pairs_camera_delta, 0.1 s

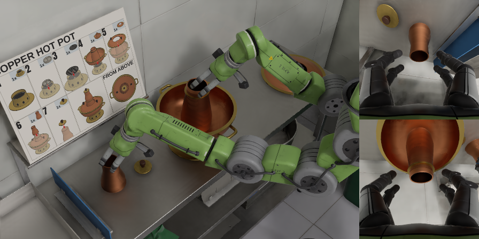R 91 -121 1443, -42 35 84, -65 53 -54, 94, tips 18 -55 147, 18 55 146, -18 55 146, -18 -55 147. L -199 115 1411, -38 50 78, -45 64 -63, 70, tips 19 43 146, 18 -43 147, -18 -43 146, -18 42 146. Base. Camera 1234, 0 -70 -71

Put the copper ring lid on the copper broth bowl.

R: position x=+1 y=+1 z=+1 rotation rx=+0.0 ry=+0.2 rz=-0.1 grip=-1 thumb thumb_x=+0 thumb_y=+0 thumb_z=+0 index index_x=+0 index_y=+0 index_z=+0 middle middle_x=+0 middle_y=+0 middle_z=+1 ring ring_x=+0 ring_y=+0 ring_z=+0 | L: position x=+1 y=+1 z=+1 rotation rx=+0.0 ry=+0.0 rz=-0.1 grip=+1 thumb thumb_x=+0 thumb_y=+0 thumb_z=+0 index index_x=+0 index_y=+0 index_z=+0 middle middle_x=+0 middle_y=+0 middle_z=+0 ring ring_x=+0 ring_y=+0 ring_z=+0 | base forward=+0 left=+0 turn_left=+0.0
